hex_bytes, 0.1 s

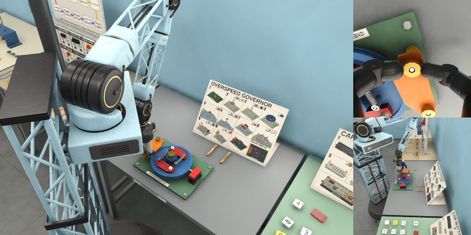R -153 1084 994, 1 100 0, -53 0 85, 22, tips 0 -24 157, 30 107 171, 0 21 160, -30 97 176. Base. Camera 1151, 0 66 75, 100 0 0

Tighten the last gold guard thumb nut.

800800800800800800C2F8007EC7FF8008337DA8008117FE80085A7C0800800800
